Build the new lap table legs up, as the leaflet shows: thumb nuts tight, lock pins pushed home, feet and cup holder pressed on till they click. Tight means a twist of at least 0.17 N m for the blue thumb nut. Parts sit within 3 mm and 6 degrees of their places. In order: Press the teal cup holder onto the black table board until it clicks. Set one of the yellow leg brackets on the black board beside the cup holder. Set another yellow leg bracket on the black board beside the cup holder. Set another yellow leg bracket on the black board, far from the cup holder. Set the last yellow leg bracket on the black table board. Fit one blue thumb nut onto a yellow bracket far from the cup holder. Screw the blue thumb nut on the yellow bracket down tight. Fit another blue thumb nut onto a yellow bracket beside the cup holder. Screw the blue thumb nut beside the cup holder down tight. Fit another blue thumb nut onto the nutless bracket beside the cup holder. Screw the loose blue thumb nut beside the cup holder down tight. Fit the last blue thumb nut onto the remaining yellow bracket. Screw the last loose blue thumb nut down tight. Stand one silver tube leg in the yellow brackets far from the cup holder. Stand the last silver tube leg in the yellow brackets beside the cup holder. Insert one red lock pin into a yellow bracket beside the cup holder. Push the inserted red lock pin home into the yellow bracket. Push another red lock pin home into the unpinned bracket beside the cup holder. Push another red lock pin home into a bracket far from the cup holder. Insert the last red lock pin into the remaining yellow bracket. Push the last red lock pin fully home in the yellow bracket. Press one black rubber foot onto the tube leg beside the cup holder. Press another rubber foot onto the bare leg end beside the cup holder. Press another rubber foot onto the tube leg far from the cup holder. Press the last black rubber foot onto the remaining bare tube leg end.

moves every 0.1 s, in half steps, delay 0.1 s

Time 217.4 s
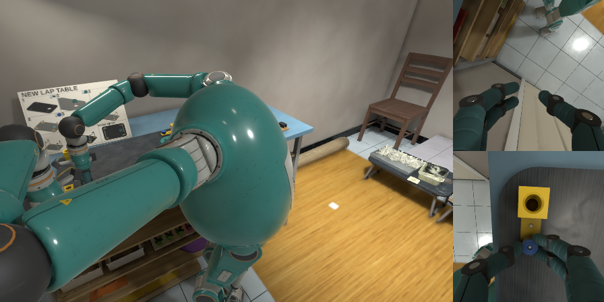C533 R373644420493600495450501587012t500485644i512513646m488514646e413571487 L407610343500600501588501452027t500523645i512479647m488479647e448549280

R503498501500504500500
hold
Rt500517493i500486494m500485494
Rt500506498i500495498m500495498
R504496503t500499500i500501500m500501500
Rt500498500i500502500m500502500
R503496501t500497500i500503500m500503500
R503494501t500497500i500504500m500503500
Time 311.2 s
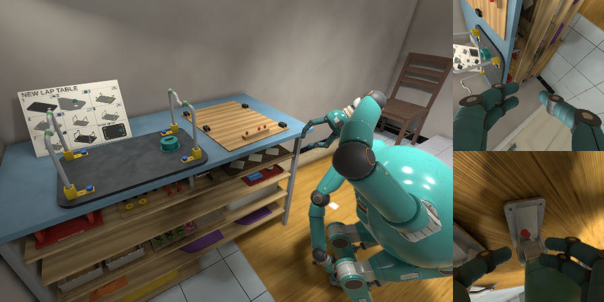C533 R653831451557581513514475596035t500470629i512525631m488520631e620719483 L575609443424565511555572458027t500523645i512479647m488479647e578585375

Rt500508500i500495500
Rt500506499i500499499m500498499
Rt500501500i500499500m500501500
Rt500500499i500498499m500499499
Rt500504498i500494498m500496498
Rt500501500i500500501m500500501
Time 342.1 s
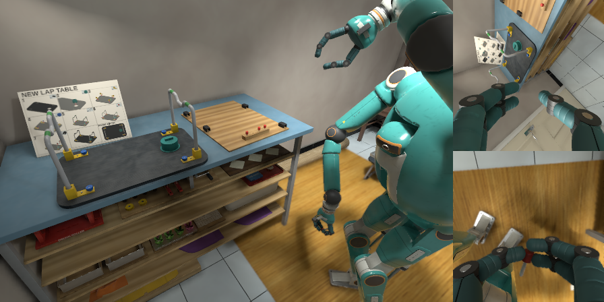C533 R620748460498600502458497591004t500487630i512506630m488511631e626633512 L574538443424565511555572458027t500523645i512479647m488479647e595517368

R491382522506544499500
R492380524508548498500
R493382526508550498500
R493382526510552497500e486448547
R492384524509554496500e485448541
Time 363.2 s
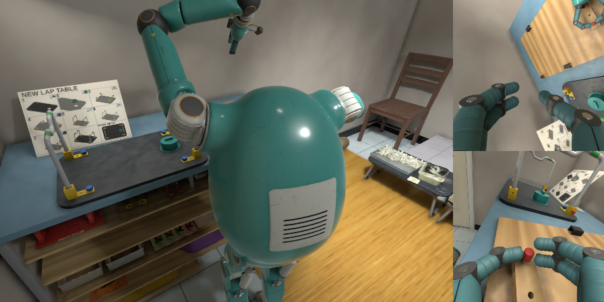C533 R522641516409529469460465585011t500485630i512514631m488514630e633600492 L505538506480565574483572433027t500523645i512479647m488479647e444517457

Rt500503500i500495500m500495500
Rt500501500i500495500m500498500
Rt500499499i500495499m500500499
Rt500501499i500499500m500498499
Rt500503498i500499499m500497499
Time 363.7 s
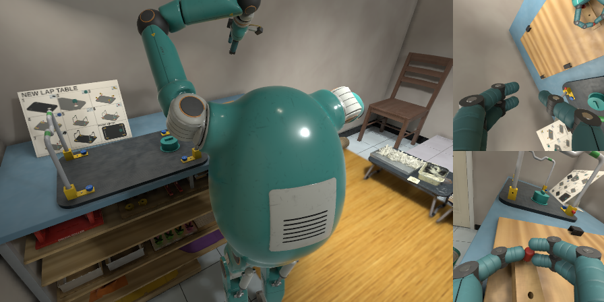C533 R523641516409529469460465585006t500486630i512507631m488511631e633600492 L505538506480565574483572433027t500523645i512479647m488479647e444517457

Rt500504498i500500499m500496499
Rt500504498i500499499m500496498
Ri500499499m500495497
hold
hold
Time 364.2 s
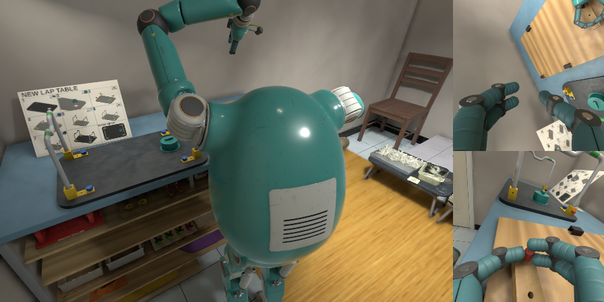C533 R523641516409529469460465585005t500487630i512506630m488511631e633600492 L505538506480565574483572433027t500523645i512479647m488479647e444517457

R500494500
R500488500
R500482500
R500478500
R499476498
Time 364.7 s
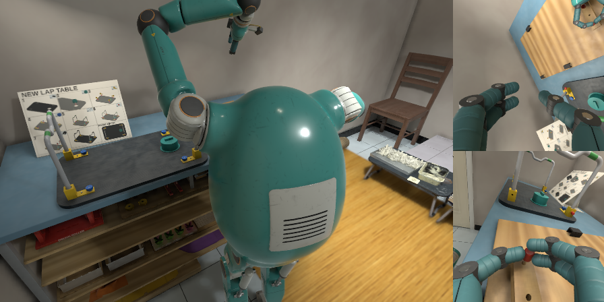C533 R523638516409529469460465585005t500487630i512506629m488511631e634598492 L505538506480565574483572433027t500523645i512479647m488479647e444517457

R499476498
R500480500
R500486500
hold
hold
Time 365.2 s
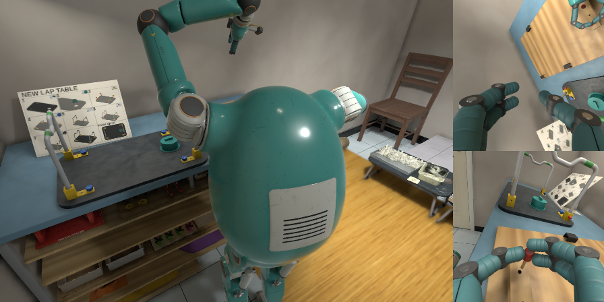C533 R522633516409529469460465585005t500487630i512506629m488511631e635595492 L505538506480565574483572433027t500523645i512479647m488479647e444517457

hold
R489490492510490502500
R477482480523480506500
R463486467540470509500
R454492456554460509500
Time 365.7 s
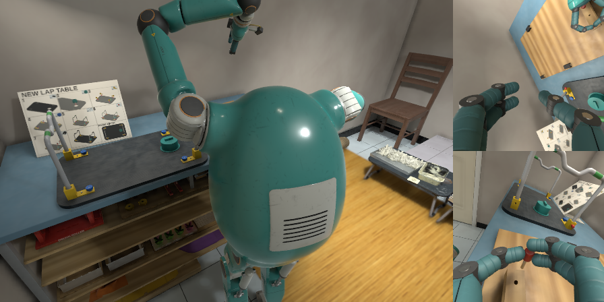C533 R518631512413531462451449571005t500487630i512506629m488511631e632595495 L505538506480565574483572433027t500523645i512479647m488479647e444517457

R450494453559452511500
R453498454558452514500
R456498457556452514500
R459498458556450514500
R463498461556450514500
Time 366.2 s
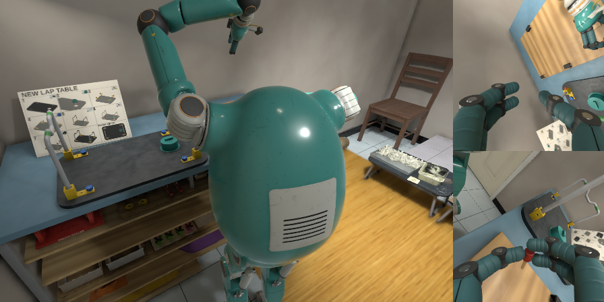C533 R506630499429547447441419507005t500487630i512506629m488511631e617595503 L505538506480565574483572432027t500523645i512479647m488479647e444517457

R466498463555450515500
R467498465553448516500
R469498469553448516500
R471496472553446516500
R471498474550446515500
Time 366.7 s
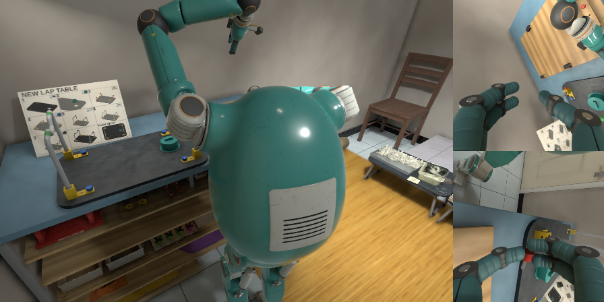C533 R497630490448565445468425442005t500487630i512506629m488511631e602591509 L505538506480565574483572433027t500523645i512479647m488479647e444517457

R472498476550446515500
R472498480550444515500
R473496482549442514500
R474498484548442512500
R474498488546442513500
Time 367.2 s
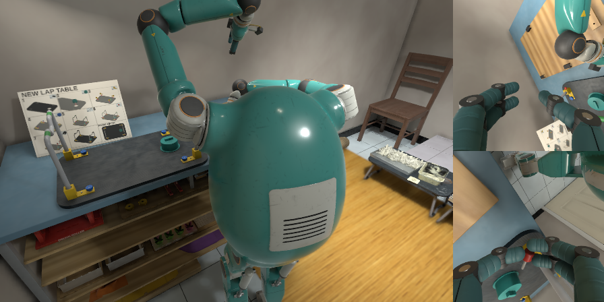C533 R491630485464582455513456411005t500487630i512506629m488511631e589586511 L505538506480565574483572432027t500523645i512479647m488479647e444517457

R475500490546442513500
R474506493547442510500
R472514494546442508500
R470532495544444507500
R470546495538450505500
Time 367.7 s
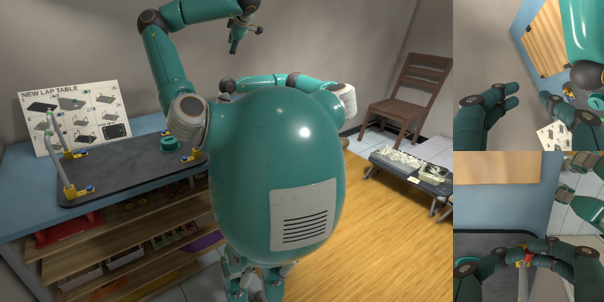C533 R484633484475594477565498424005t500487630i512506629m488511631e574578512 L505538506480565574483572433027t500523645i512479647m488479647e444517457

R477552494524470504500
R485550492510490502500
R493534495
hold
hold
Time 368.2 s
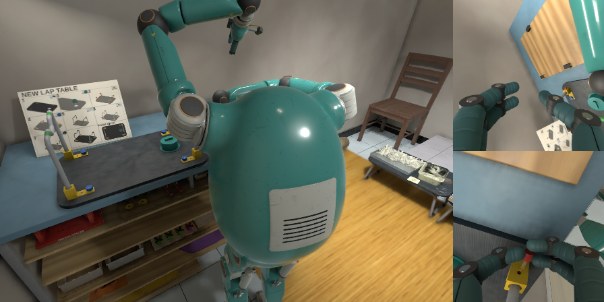C533 R480644483477596487578510438005t500487630i512506629m488511631e566582509 L505538506480565574483572433027t500523645i512479647m488479647e444517457

hold
R496498500497502499500
R492498497496502497500
R491498496498500496500
R494500496499500498500
R495500498
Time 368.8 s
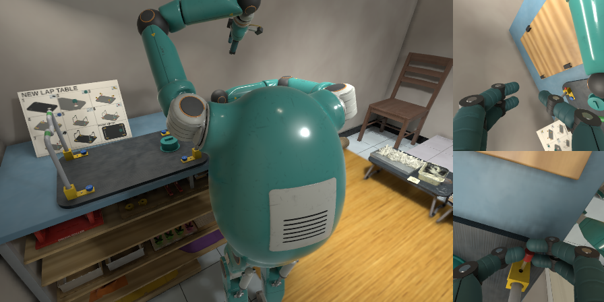C533 R478644482479597486578508438005t500487630i512506629m488511631e564581509 L505538506480565574483572433027t500523645i512479647m488479647e444517457

R495500498
R494500496
R493500495
R490500494
R489500492
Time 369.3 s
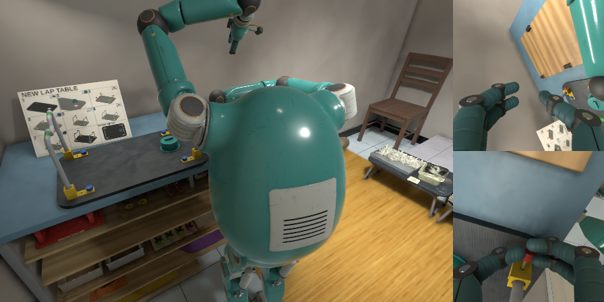C533 R477644481478597486578508437005t500487630i512506629m488511631e562582508 L505538506480565574483572433027t500523645i512479647m488479647e444517457

R490500494
R490500494
R490500494
R491500496
R495500498
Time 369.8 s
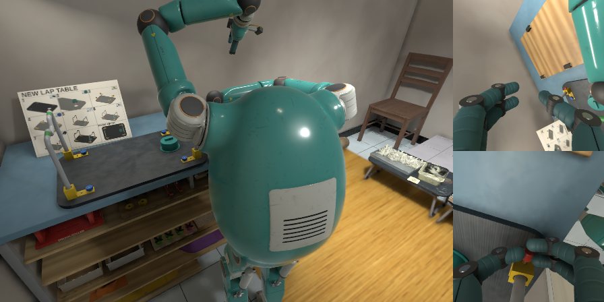C533 R474644479479597486578508437005t500487630i512506629m488511631e559582507 L505538506480565574483572433027t500523645i512479647m488479647e444517457

hold
hold
Rt500502499
Rt500501500m500498499
Rt500499500i500501500m500501500
Rt500498500i500503500m500503500
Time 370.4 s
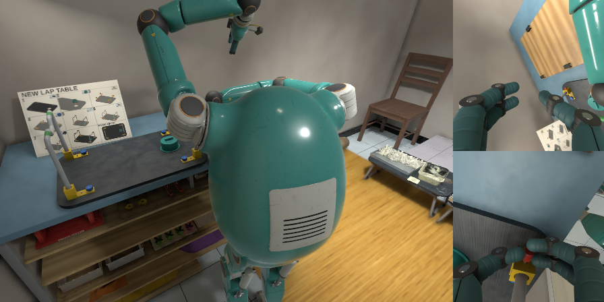C533 R473644479478597486578508437005t500487630i512506629m488511631e559582507 L505538506480565574483572433027t500523645i512479647m488479647e444517457

Rt500496500i500504500m500504500
Rt500494500i500509501m500506500
Rt500496500i500508501m500504500
Ri500507501
Rt500500499
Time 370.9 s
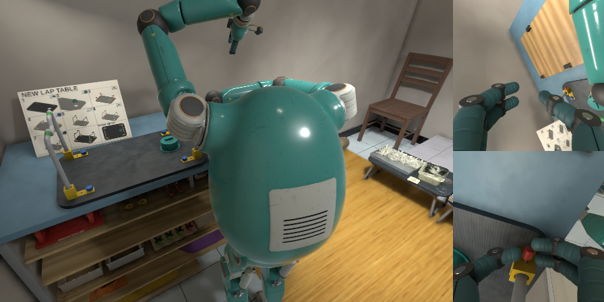C533 R473644479478597486578508437017t500481630i512514630m488517631e559582507 L505538506480565574483572433027t500523645i512479647m488479647e444517457

hold
R503500501
R513500507
R523502511
R526506498
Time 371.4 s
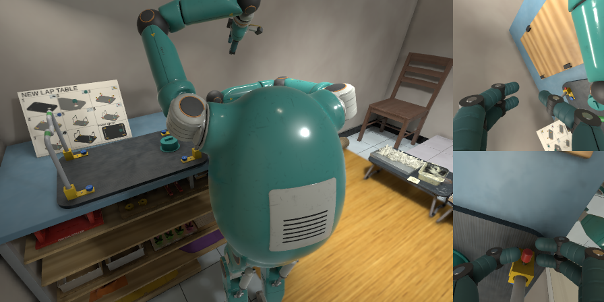C533 R476644480478597486577508437018t500482629i512517631m488517631e561582508 L505538506480565574483572433027t500523645i512479647m488479647e444517457

R521510483
R509508478
R497506481
R491504487
R487502493
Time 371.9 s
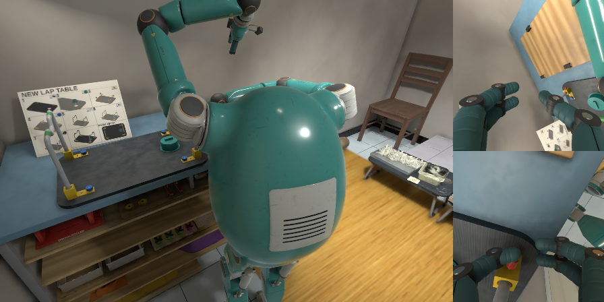C533 R478646476478597486578508437018t500482629i512517631m488517631e562583508 L505538506480565574483572433027t500523645i512479647m488479647e444517457

R491500496
R496498497t500500501
R503498501
R507498505
R504494516
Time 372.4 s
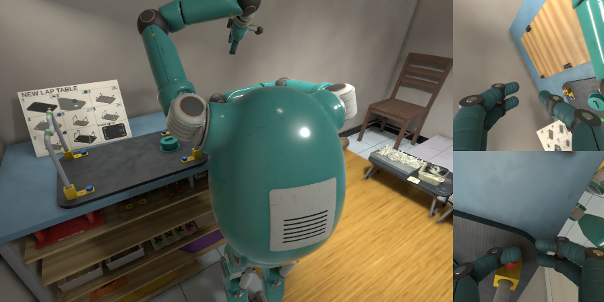C533 R477646476478597486577508437018t500482630i512517631m488517631e562583508 L505538506480565574483572433027t500523645i512479647m488479647e444517457

R497488526
R495490521
hold
R500500500
hold
Li500499500m500499500
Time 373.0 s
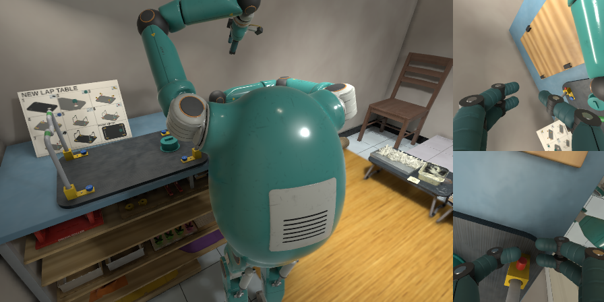C533 R477644480478597486578508437018t500482630i512517631m488517631e562582508 L505538506480565574483572433027t500523645i512479647m488479647e444517457

Lt500507502i500492502m500492502
Lt500521505i500475505m500475505
Lt500541503i500458502m500463503
Lt500546498i500457498m500456498
Li500468495
Lm500481496
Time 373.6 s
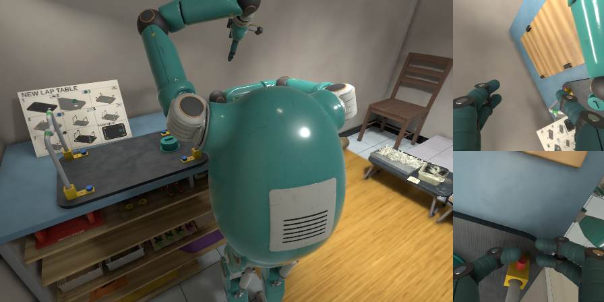C533 R477644480478597486578508437018t500482630i512517631m488517631e562582508 L505538506480565574483572433109t500565649i512437650m488439650e444517457

hold
Lm500497499
R504498503
R516484510
R537470520
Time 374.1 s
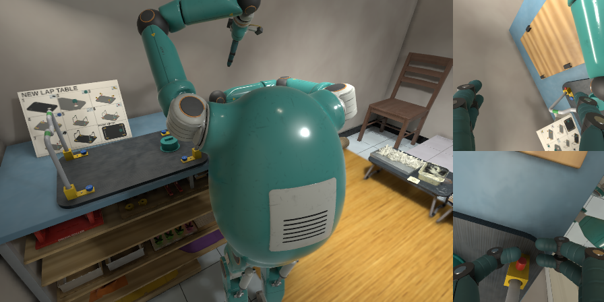C533 R477644480478597486578508437018t500482630i512517631m488517631e563582508 L505538506480565574483572433126t500575646i512426647m488427647e444517457

R565472537
R592482550
R606492557
R607498554
R611500548
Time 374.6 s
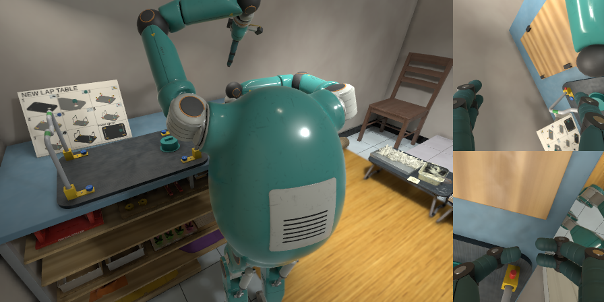C533 R500638492478596486577508437018t500482630i512517631m488517631e590578512 L505538506480565574483572433126t500575645i512426647m488426647e444517457

R614500541
R619500533e615480476
R619500524502500499500e613476466
R620500512e612476456
R620502503e609474446
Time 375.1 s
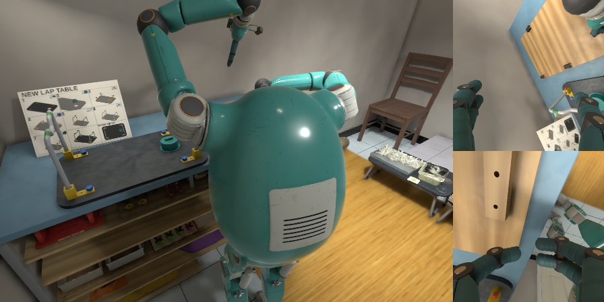C533 R532638501478597486577509437018t500482630i512517631m488517631e623573504 L505538506480564574483572433126t500575645i512426647m488426647e444517457

R621502496
R623502491499500498500
R619506488500508496500
R617514484502516495500
R612528478502524495500
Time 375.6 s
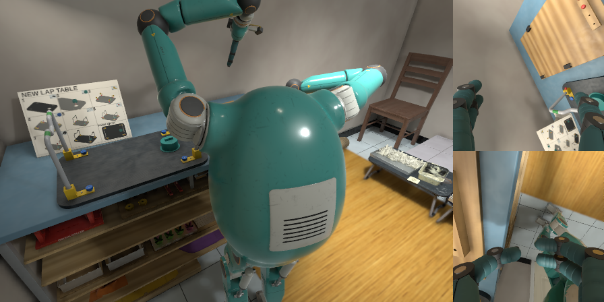C533 R565639499478597487575508434018t500482630i512517631m488517631e650563482 L505538506480565574483572433126t500575645i512426647m488426647e444517457

R607542473503532492500
R596560468502538490500
R585574464502540490500
R573586462502542490500
R560594459502544490500
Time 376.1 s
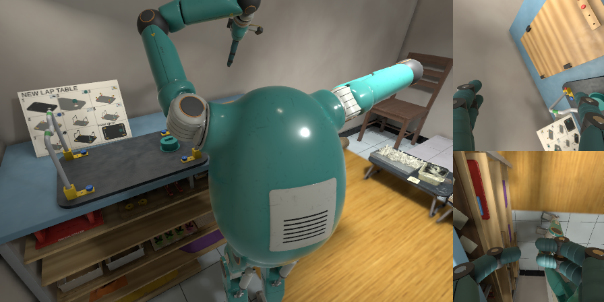C533 R592655491483598496549505413018t500482630i512517631m488517631e659557465 L505538506480565574483572433126t500575645i512426647m488426647e444517457

R553600458501546488500
R551600459499546489500
R551602459499546489500
R549602460499544489500e500562509
R551602459497542490500
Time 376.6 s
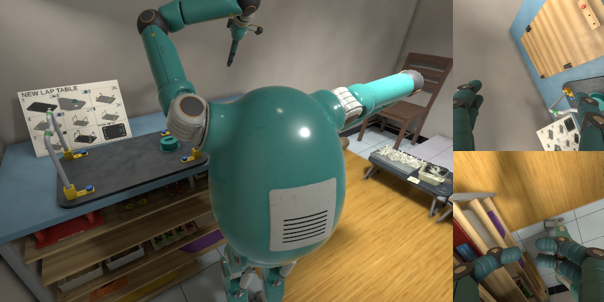C533 R606683479492600500509501400018t500482630i512517631m488517631e661571466 L505538506480565574483572433126t500575645i512426647m488426647e444517457

R550600462497540490500
R549600460496536493500
R546594462497532495500
R539576470497524495500
R528554480498516496500
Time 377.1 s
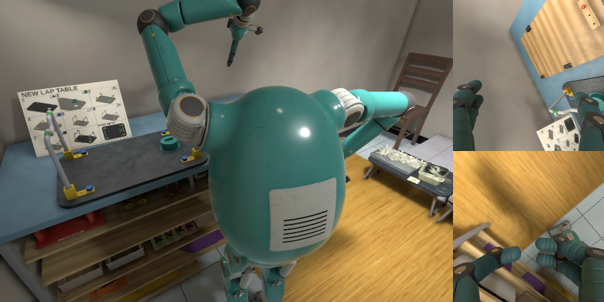C533 R619710467499600499475498403018t500482630i512517631m488517631e661589463 L505538506480565574483572433126t500575645i512426647m488426647e444517457

R515528490
R504508496501502497500
hold
hold
L520496481501496493500t500496500i500504500m500504500e512478488
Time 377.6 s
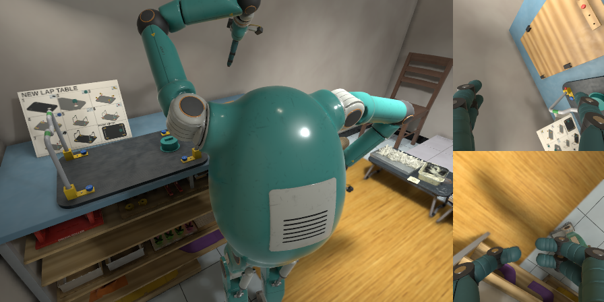C533 R622715465501600498470499405018t500482630i512517631m488517631e661592461 L505538506480565574483572433126t500575645i512426647m488426647e444517457

Re500500500 L542490459501492484500t500488500i500512500m500512500e526450467
L565484437503488474500t500488500i500512500e540430446
L578484423505484464500t500490500i500511500m500510500e549438451
L586480417508480458500t500493500i500511500m500510500e554452464
L586484417508478454500t500494500i500511500m500511500e559464475
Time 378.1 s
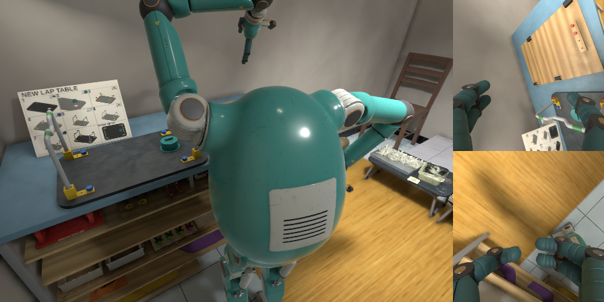C533 R622715465501600499470499405018t500482630i512517631m488517631e661592461 L520534491487566574507575435105t500562646i512440647m488439647e455502447

L590482420511476450500t500494500i500511500m500510500e564470480
R500500500 L591482423513476449500t500494500i500511499m500510500e573474480
L599484435517474449500t500493499i500511494m500511496
L604492457522474449500t500492499i500512490m500511493
L594516505523474451500t500491499i500513485m500512487
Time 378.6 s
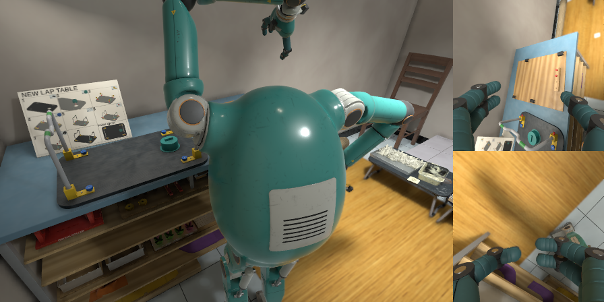C533 R622715465501600499470499405018t500482630i512517631m488517631e661592461 L546530471499558581555568452079t500553646i512458644m488456645e477495439

L572542547523474453500t500491497i500512489m500512487e571522523
L538572568525476456500t500491494i500511493m500511490e552540550
L508596570527478460500t500491491i500510498m500510495e536544554
L489604559527482464500t500488486i500506499m500509498
L481610556523484471500t500489489i500505499m500506499
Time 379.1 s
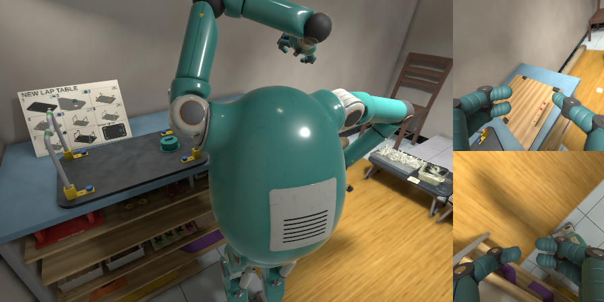C533 R622715466501600499470499405018t500482630i512517631m488517631e661592462 L559544483499540592585549480050t500540640i512473631m488472631e490501446

L479606553513490482500t500491493i500503500m500505500
L478608555506494490500t500494498
L477606556t500495500
L476608554500500500500t500494500e514544533
L475606553i500501499m500501499e515546530
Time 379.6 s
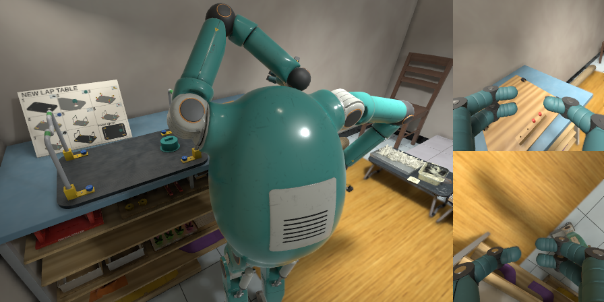C533 R622715466501600498470499405018t500482630i512517631m488517631e661592462 L554573499497528596593536493031t500527629i512479631m488479631e496515459

Re500500500 L476606554t500494498i500503498m500503498e510558538
L477608556t500500499i500501500m500501500
L477606556t500500501i500500501m500499501
L476608554
L477606552t500500501i500499500
